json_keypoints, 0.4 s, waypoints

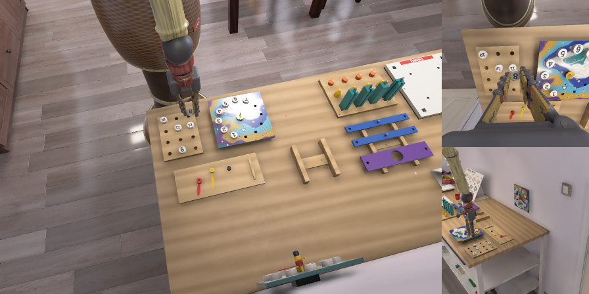R 312 -346 107, -1 -1 -100, 83 56 -1, 24. Base. Camera 617 -806 884, -18 41 -89, 94 34 -3
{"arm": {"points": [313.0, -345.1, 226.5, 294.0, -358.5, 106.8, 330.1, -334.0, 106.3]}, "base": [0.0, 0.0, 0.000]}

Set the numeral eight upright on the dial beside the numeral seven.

{"arm": {"points": [432.4, -257.4, 226.4, 418.2, -267.9, 106.4, 447.4, -247.4, 106.4]}, "base": [-0.1, -0.2, 0.000]}
